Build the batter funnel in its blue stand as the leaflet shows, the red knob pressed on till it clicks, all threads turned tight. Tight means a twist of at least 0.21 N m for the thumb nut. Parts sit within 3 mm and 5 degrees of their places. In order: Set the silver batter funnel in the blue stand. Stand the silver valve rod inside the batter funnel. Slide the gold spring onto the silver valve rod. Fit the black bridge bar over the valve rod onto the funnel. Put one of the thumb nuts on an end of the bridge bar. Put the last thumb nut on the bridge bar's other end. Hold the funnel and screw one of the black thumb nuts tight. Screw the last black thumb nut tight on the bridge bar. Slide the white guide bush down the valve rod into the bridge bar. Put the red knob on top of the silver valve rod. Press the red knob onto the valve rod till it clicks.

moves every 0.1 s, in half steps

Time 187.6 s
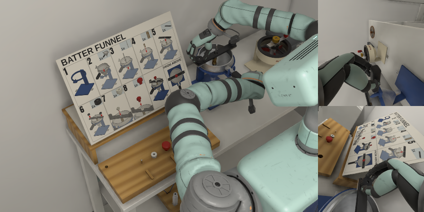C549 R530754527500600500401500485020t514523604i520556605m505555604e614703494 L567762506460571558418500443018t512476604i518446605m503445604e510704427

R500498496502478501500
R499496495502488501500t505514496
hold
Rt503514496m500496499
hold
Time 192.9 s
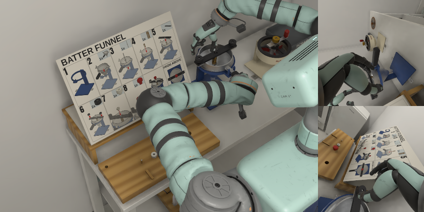C549 R532741523500600500403500477031t513509605i513570606m505537563e617698495 L549753492452571552427501431040t512487604i518434606m503435605e492698423

R495502485497506501500i500489500 L397504470500480500500
R488514470494514503500i500495500 L398502468499480502500
R481524454490522506500t500502500i500497500 L400502465499478502500
R475532444485528505500t500503500e510508499 L400502465500478500500e441496458
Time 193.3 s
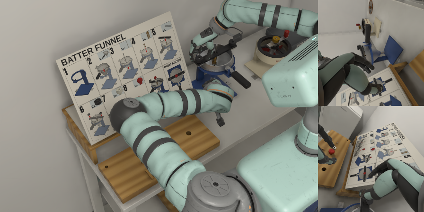C549 R528746515497600494401496490023t513514605i513563606m505537563e619699494 L526754485444571544439501421040t512487604i518434606m503435605e477699414

R471534439483532506500t500500499i500498500 L401502463500478500500
R471536439484532507500t500505499i500493499m500500499 L401500459500478500500
R471536439485530505500t500501500i500499500m501500500 L402500457499478502500
R472536437485530505500t500507500i500494499m500500499 L403498455499478502500e452490447
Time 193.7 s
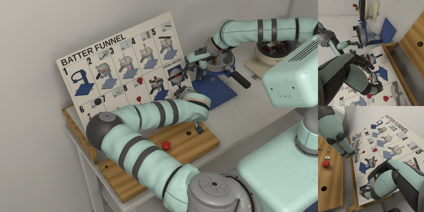C549 R521755502490598483401493515018t513517604i513559605m505537562e620701494 L504755476438571534453501412040t512487604i518434606m503435605e464698403

R474536438484532507500t500500501i500503500m500500501 L407498453500478500500e454488443
R474536438483532506500 L409498449500478500500e458490441
R474538438483530506500 L411498446499478502500e463492441
R474536438484530507500t500499500 L412498444499476502500e463490437
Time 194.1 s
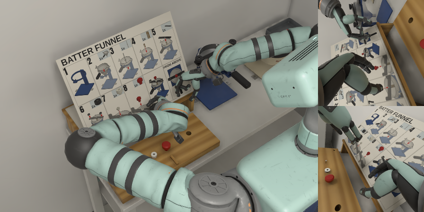C549 R515764488480595474408492539019t513517605i513561605m505537563e617705494 L483755464433571523468500405040t512487604i518434606m503435605e454696389

R474536438484532507500 L413498442500476500500e468490435
R473536440484532507500 L414496441500476500500e472490433
R473536440484532507500 L416494437499474502500e477488436
R475536439484532507500 L420494435499474502500e480484435
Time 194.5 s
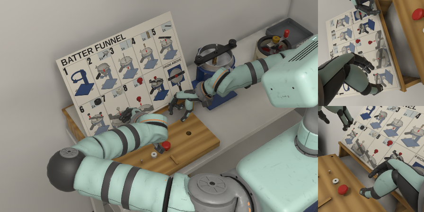C549 R508772475469590469421494561019t513517605i513562605m505537563e613721490 L464755451430571510486500401040t512487604i518434606m503435605e447693374

R476534442484532507500 L426496436500474500500
R477534447484532507500 L435496441500476500500
R480530456485530505500 L451494453499480502500
R483526462488528505500 L468496467499488502500
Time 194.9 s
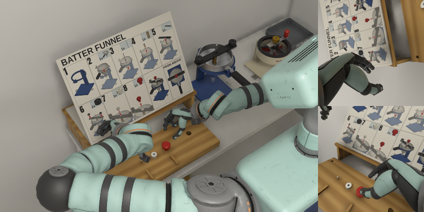C549 R503779464458585468437499578019t513517605i513562605m505537563e609738480 L451754438429571499502500400040t512487604i518434606m503435605e445691361

R477536464493518505500 L483496485500494500500
R470546464 L496496495
R472544472
R481532484500500500500
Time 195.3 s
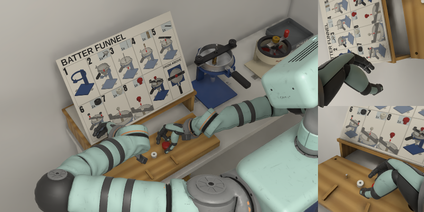C549 R496789457455583468442500581019t513517605i513562605m505537563e603747471 L449754437429571498504500400040t512487604i518434606m503435605e444690358

R491516492
hold
hold
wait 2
R503498502
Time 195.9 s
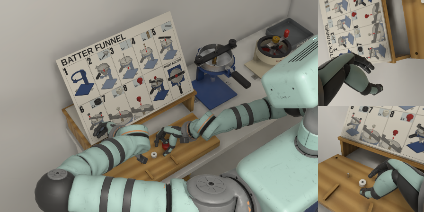C549 R496791456455583468442500581019t513517605i513562605m505537563e601748470 L449754437429571498504500400040t512487604i518434606m503435605e445690359

R504498505 L506498501
hold
L504496500
hold
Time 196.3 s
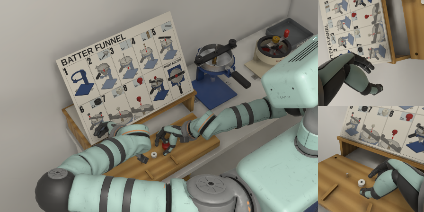C549 R496791457455583468442500581019t513517605i513562605m505537563e602748470 L450754438429571498504500400040t512487604i518434606m503435605e445690359

hold
R493508500
R485518503
R481520501e476498493
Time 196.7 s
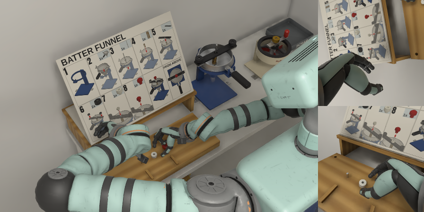C549 R493794457455583468441500581019t513517605i513562605m505537563e600748469 L450754438429571498504500400040t512487604i518434606m503435605e445690359

R482520499
R488516497
R493512496
R498506496
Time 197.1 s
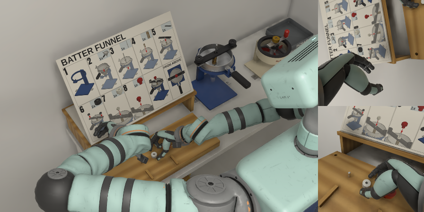C549 R490798457455583468441500581019t513517605i513562605m505537563e596749467 L449754437429571498504500400040t512487604i518434606m503435605e445690359

hold
hold
Rt500504500i500498500
Rt500509500i500493500
Rt500506500i500489500
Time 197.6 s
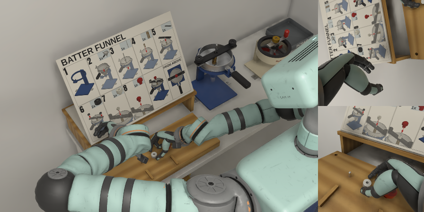C549 R490798457455583468442500581013t513522605i513558605m505537563e596749467 L449754438429571498504500400040t512487604i518434606m503435605e445690359

Rt500505500i500493500
Rt500504500i500495500
Rt500502499i500499499m500500499
Rt500506498i500494498m500500498
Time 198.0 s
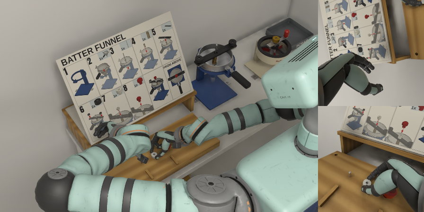C549 R490798457455583468442500581009t513524605i513554605m505537562e596749467 L450754437429571498504500400040t512487604i518434606m503435605e445690359

Rt500508497i501492497m500500497
Ri501493498
Ri501493498m500500497
hold
Rm500500497
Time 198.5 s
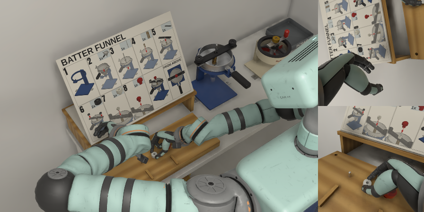C549 R490798457455583468442500581007t513525604i513553605m505537559e596749467 L449754437429571498504500400040t512487604i518434606m503435605e445690359

hold
R503494499
R504478500m500500497
R508460507
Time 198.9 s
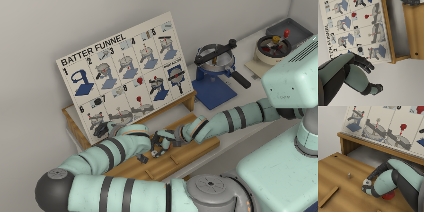C549 R490795457455583468442500581007t513525604i513553605m505537556e596749467 L449754437429571498504500400040t512487604i518434606m503435605e445690359

R517452519500506500500
R526448534500512500500m500500498e524486523
R537440547500518500500e532482528
R544432556500520500500e537480531
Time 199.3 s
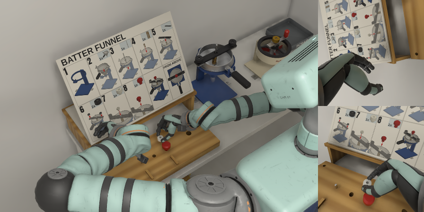C549 R497783466452583473450500587007t513525604i513553605m506537553e602745472 L449754438429571498504500400040t512487604i518434606m503435605e445690359

R546428560500520500500e538478529
R547428562500522500500e537476528
R547428562500522500500e533472526
R545428561500520500500e531470525
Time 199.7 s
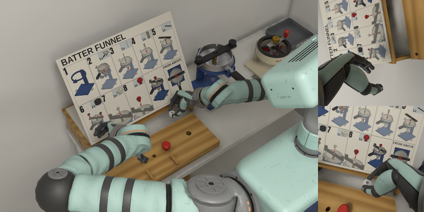C549 R507767480448583481465500594007t513525604i513553605m506537553e610740479 L450754438429571498504500400040t512487604i518434606m503435605e445690359

R545428561500520500500e530468524
R545428561500522500500e528468523
R545428561500522500500e526464522
R546430560500520500500e525462521
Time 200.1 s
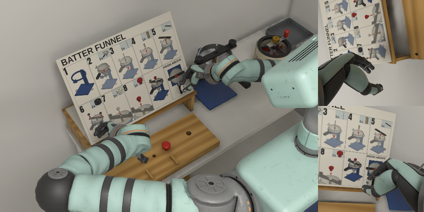C549 R516752495446583489481500598007t513525604i513553605m506537553e617733484 L450754438429571498504500400040t512487604i518434606m503435605e445690359

R546428560500520500500e523460520
R545430561501522498500e521460519
R547434562503526499500e518460517
R548440565500528500500
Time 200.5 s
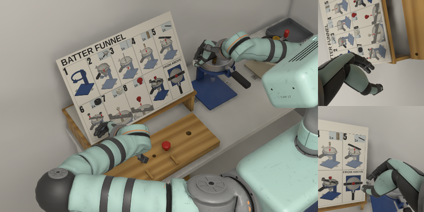C549 R527737509445583499499500600007t513525604i513553605m506537553e622724488 L450754438429571498504500400040t512487604i518434606m503435605e445690359

R552454570500526500500
R556470575500524500500
R558494578501524498500
R557514577503524499500
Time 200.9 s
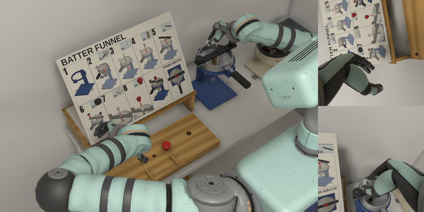C549 R539734527446584509517500598007t513525604i513553605m506537553e629719490 L450754438429571498504500400040t512487604i518434606m503435605e445690359

R548524565502520501500
R538526550500516500500
R527524532
R516522516
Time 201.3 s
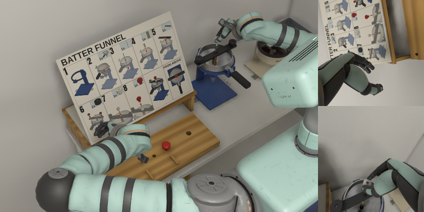C549 R546740537447584514526500596007t513525604i513553605m506537553e633720488 L450754438429571498504500400040t512487604i518434606m503435605e445690359

R508512507
hold
R501498498
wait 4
R500496496
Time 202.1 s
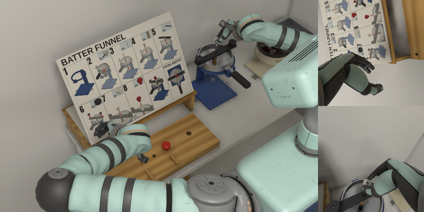C549 R546741538447584515526500596007t513525604i513553605m506537553e634721488 L450754438429571498504500400040t512487604i518434606m503435605e445690359

hold
hold
hold
R500504500
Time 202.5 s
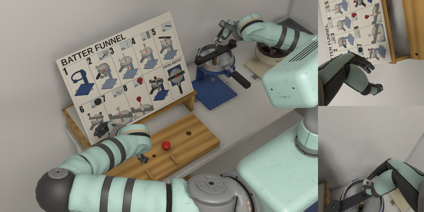C549 R546741538447584515526500596007t513525604i513553605m506537553e634721488 L450754438429571498504500400040t512487604i518434606m503435605e445690359

R499512502
R500516500
R501518498
R501524498
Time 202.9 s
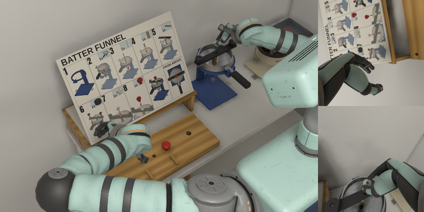C549 R546746538447584515526500596007t513525604i513553605m506537553e634723487 L450754438429571498504500400040t512487604i518434606m503435605e445690359

R502530497
R502528497
R501522498
R501512498
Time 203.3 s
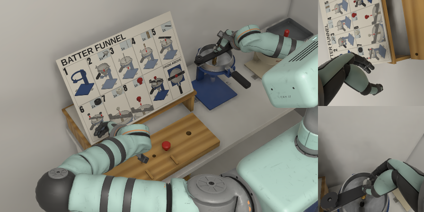C549 R546752538447584514526500596007t513525604i513553605m506537553e634726486 L450754438429571498504500400040t512487604i518434606m503435605e445690359

Re499496502
hold
hold
R503502499
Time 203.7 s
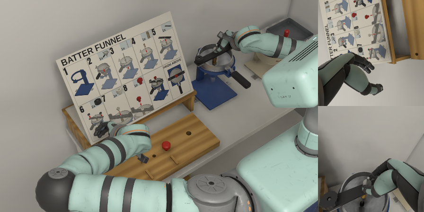C549 R546752538447584515526500596007t513525604i513553605m506537553e634725486 L450754438429571498504500400040t512487604i518434606m503435605e445690359

R503506499
R501508498
R502508497
R502504497
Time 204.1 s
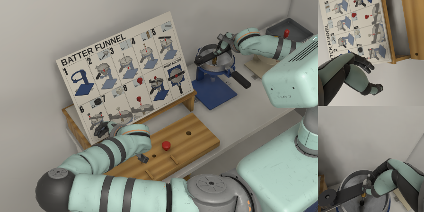C549 R546755538447584515526500596007t513525604i513553605m506537553e634726485 L450754438429571498504500400040t512487604i518434606m503435605e445690359

R501500498
hold
hold
Rt500503499i501496499
Rt501500500i500499500
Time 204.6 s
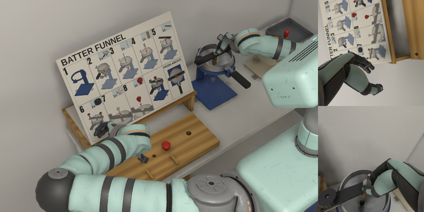C549 R546755538447584515526500596008t513524604i513553605m506537553e634727485 L450754438429571498504500400040t512487604i518434606m503435605e445690359

Rt500499500i500501500
Rt500499500i500502500
Rt500498500i500503500
Rt500497500i500503500
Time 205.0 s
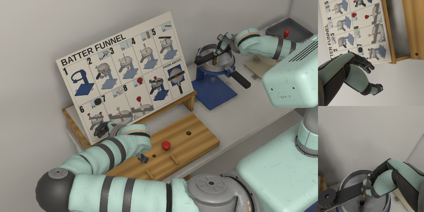C549 R546755538447584515526500596011t513523604i513555605m505537553e634727485 L450754438429571498504500400040t512487604i518434606m503435605e445690359

Ri500503500
Ri500503500m500499504
Rt500498500m500499506
Rm500500507
R506484497t500497500i500503500m500500505
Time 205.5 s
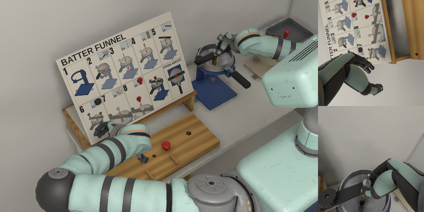C549 R546755538447584515526500596015t513520604i513559605m505536559e634727485 L450754438429571498504500400040t512487604i518434606m503435605e445690359

R517462494m500501503
R523454481t500494500i500506500m500500502
R522458462500494500500t500494500i500506500
R510478439500490500500
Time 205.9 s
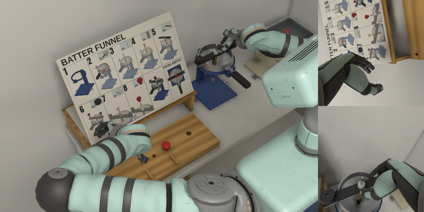C549 R550747534447584514525500597022t513515604i513564605m505536562e639723485 L450754438429571498504500400040t512487604i518434606m503435605e445690359

R491506416500488500500
R473528408500482500500e501522491
R459536411500476500500
R453538414498474499500
